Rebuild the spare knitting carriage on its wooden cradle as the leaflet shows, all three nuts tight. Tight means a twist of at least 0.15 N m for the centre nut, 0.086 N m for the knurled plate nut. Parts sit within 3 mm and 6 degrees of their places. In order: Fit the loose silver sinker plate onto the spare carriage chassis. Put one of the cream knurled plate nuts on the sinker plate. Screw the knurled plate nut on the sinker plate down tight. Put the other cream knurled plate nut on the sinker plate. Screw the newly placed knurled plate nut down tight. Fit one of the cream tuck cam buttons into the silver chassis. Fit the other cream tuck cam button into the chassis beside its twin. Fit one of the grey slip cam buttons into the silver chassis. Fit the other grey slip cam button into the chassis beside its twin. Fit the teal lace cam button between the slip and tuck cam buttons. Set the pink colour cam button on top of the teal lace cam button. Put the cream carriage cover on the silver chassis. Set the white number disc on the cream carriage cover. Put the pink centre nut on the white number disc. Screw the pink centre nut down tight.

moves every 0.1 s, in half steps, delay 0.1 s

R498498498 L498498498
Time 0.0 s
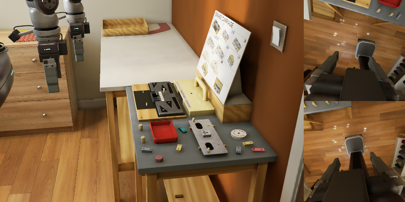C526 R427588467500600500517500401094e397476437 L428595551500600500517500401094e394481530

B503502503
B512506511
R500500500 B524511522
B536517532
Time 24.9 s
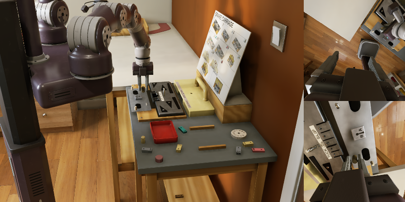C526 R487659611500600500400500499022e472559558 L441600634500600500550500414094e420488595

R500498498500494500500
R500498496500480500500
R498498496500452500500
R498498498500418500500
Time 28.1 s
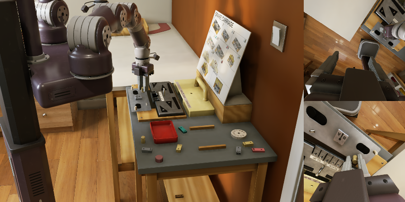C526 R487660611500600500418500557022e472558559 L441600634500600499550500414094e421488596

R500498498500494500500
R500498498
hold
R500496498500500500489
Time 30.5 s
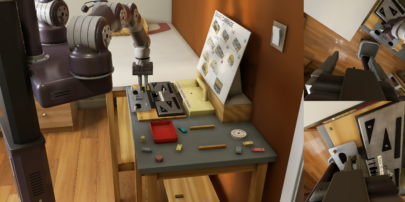C526 R487660611500600500599500487015e472558558 L441600635500600499550500414094e421488596

R499498492498614500500
R499498492500614502500
R499498492500616502500
R497498492498616502500
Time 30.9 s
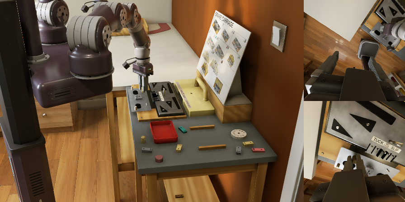C526 R487660611500600500549500413015e472558558 L441600635500600499550500414094e421488596

R497498492498614502500
R497498492500614500500
R497498494500616500500
R497498494500616502500
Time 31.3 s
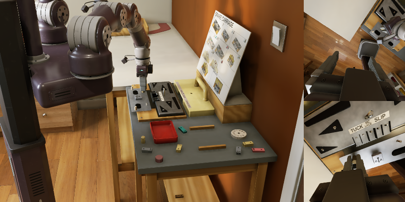C526 R487660611500600500479500402015e472558558 L441600634500600499550500414094e420488596

R497498494500614502500
R497498494500616502500
R498498496500616500500
R498498496500602500500
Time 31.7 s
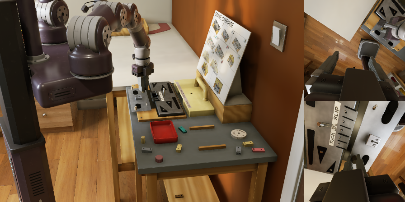C526 R487660611500600500413500450015e472558558 L441600634500600499550500414094e420488596

R498498496500580500500
R500498496500552500500
hold
R500498496500506500500
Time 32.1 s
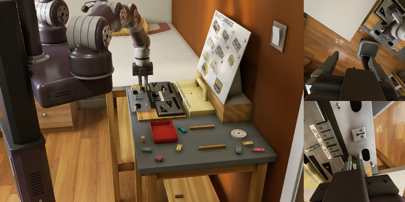C526 R487660611500600500400500498015e472558558 L441600634500600499550500414094e421488596

hold
hold
R500498496500498500510
R500498496500498500507
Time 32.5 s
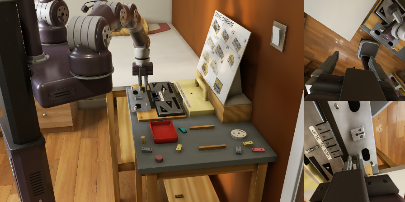C526 R487660611500600500400500499015e472558558 L441600634500600499550500414094e421488596

R500498496500500500500
hold
R498498498500492500500
R498498498500480500500
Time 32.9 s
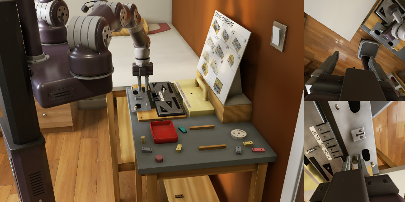C526 R487660611500600500400500499022e472558558 L441600634500600500550500414094e421488596

R500498498500452500500
R500498498500418500500
R500498498500394500500
R500498496500388500500
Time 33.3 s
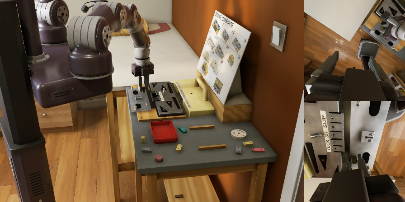C526 R487660611500600500410500456022e472559558 L441600634500600499550500414094e421488596

R500498496500386500500
R500496498500386500500
R500496498500386500500
R500498498500386500500
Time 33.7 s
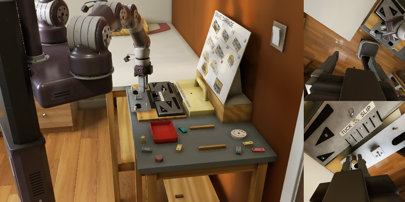C526 R487660611500600500471500404022e472559558 L441600634500600499550500414094e421488596

R498498496500386500500
R498498496500384500500
R500498498500386500500
R500498498500386500500
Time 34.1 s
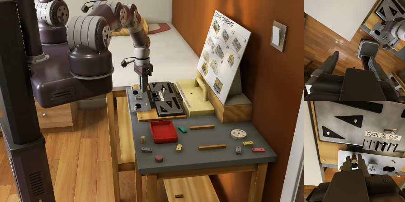C526 R487660611500600500552500414022e472559558 L441600634500600499550500414094e421488596

R500498496500386500500
R500498496500386500500
R500498498500386500500
R500498498500386500500
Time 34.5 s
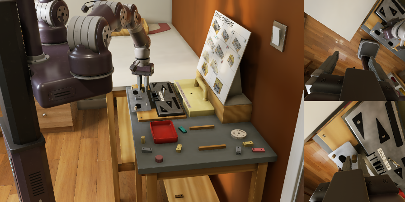C526 R487660611500600500598500480022e472559558 L441600634500600499550500414094e421488596

R500498496500384498500
R500498496502384498500
R498498498500386500500e500494504 Le502500502
R500496498500386500500
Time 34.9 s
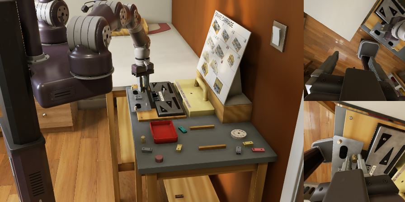C526 R487660611500600500581500559022e472559558 L441600634500600500550500414094e421488596

R500498496500386500500
R500496498502386500500
R498498498500386500500
R500498498500386498500
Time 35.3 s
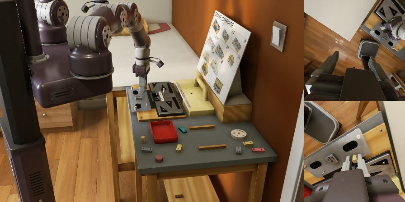C526 R487660611499600500511500599022e472558559 L441600634500600499550500414094e421488596

R500498496500386498500
R500498498502386500500
R498498498500398500500
R500498498500420500500
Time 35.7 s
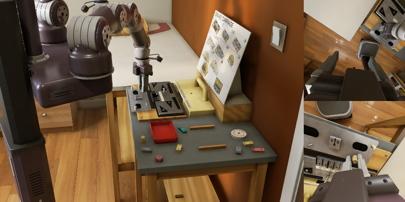C526 R487660611500600500435500576022e472558559 L441600634500600499550500414094e421488596

R500498496500448500500
hold
hold
hold
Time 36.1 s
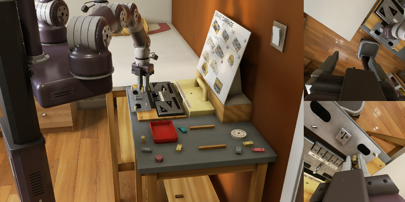C526 R487660611500600500415500552022e472558559 L441600634500600499550500414094e421488596

R500498498500500500489
hold
hold
hold
R500498496502508500500
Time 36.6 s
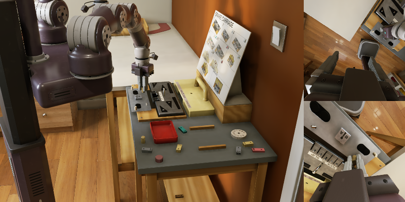C526 R487660611500600499415500552015e472558559 L441600634500600499550500414094e421488596

R500498496500520500494
R500498496500548500504
R502498496500582500500
R502498496500606500500
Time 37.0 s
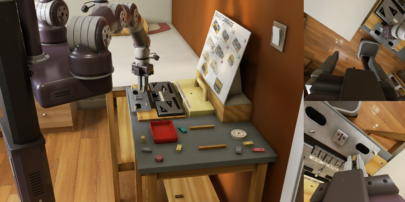C526 R487660611500600500425500566015e472558559 L441600634500600499550500414094e421488596

R502498496500614500500
R502498496500616500500
R501498494500616500500
R501498494500616500500
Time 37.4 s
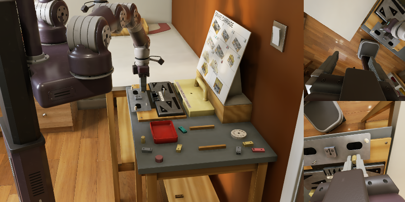C526 R487660611500600500493500600015e472558559 L441600635500600499550500414094e421488596

R501498494500616500500
R501498494500616500500
R501498494500616500500
R501498492500616500500
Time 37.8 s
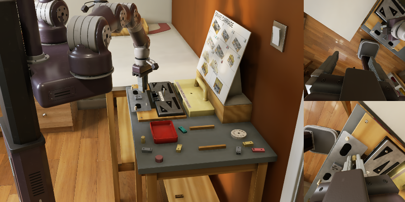C526 R487660611500600500576500565015e472558559 L441600635500600499550500414094e421488596

R501498492500616502500
R501498492498614502500
R499498492498616502500
R499498492498616500500
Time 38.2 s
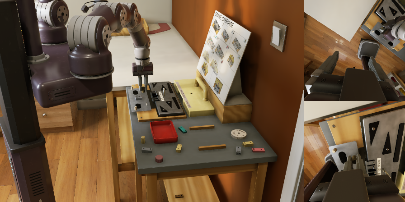C526 R487660611500600501600500498015e472558559 L441600635500600499550500414094e421488596

R499498492498616500500
R499498492500616502500
R499498492500614502500
R497498492498614502500
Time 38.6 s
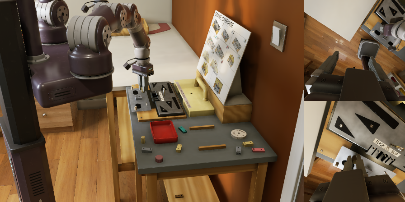C526 R487660611500600500566500425015e472558558 L441600634500600499550500414094e421488596

R497498492498616502500
R497498492500616500500
R497496494500616500500
R497496494500616502500
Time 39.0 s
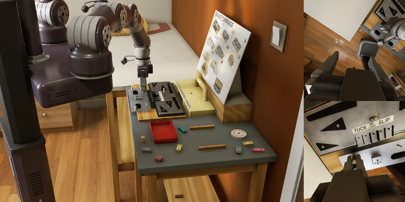C526 R487660611500600500489500401015e472558558 L441600634500600499550500414094e421488596

R497496494500616502500
R497496494500616502500
R498496496500614500500
R498496496500602500500
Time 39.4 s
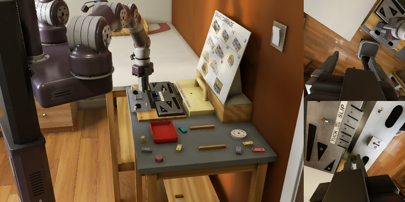C526 R487660611500600500419500441015e472558558 L441600634500600499550500414094e421488596

R498496496500582500500
R500496496500552500500
R500496496500524500500
hold
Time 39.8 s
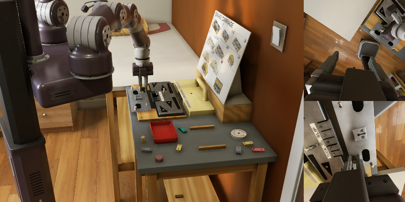C526 R487660611500600500400500498015e472559558 L441600634500600499550500414094e421488596

hold
R500496496500498500510
R500496496500498500507
R500498496500498500500
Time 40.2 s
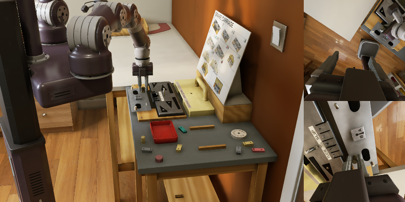C526 R487660611500600500400500499025e472558558 L441600634500600499550500414094e421488596

R500498498500488500500
R498498498500470500500
R498498498500438500500
R500498496500408500500
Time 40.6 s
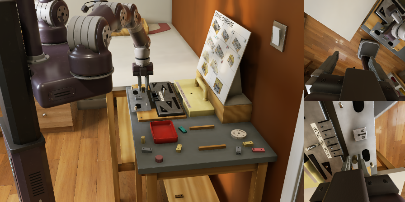C526 R487660611500600500401500489022e472559558 L441600634500600499550500414094e421488596

R500498496500394500500
R500498498500392500500
R500498498500392500500
R500498498500392500500
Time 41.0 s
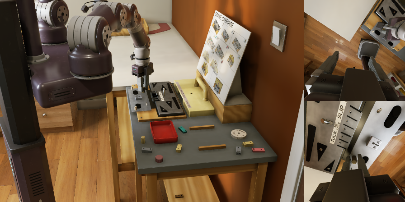C526 R487660611500600500432500426022e472559558 L441600634500600500550500414094e421488596

R500498496500392500500
R498498496500390500500
R498498498500392500500
R500498498500392500500
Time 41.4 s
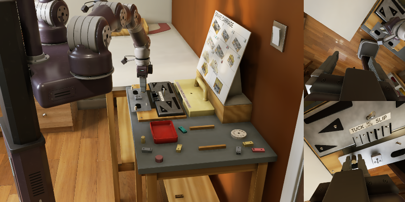C526 R487660611500600500504500400022e472559558 L441600634500600499550500414094e421488596

R500498498500392500500
R500496496500392500500
R500496496500392500500
R500498498500394500500
